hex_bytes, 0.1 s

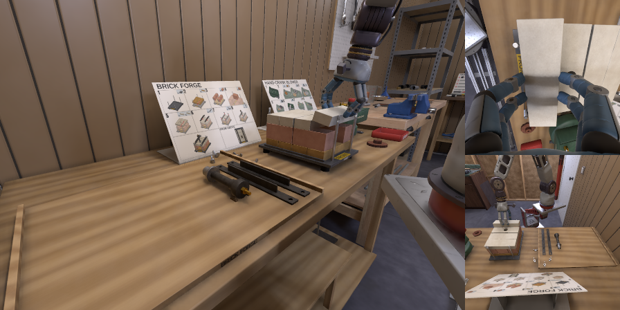R 338 97 697, -14 98 16, -65 -21 73, 50, tips 18 -34 146, 18 32 146, -18 32 146, -18 -34 146. Base. Camera 1096, 0 34 94, 100 1 0

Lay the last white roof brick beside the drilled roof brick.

8047FD840800800800B81800800800800800800800800800800800800800800800
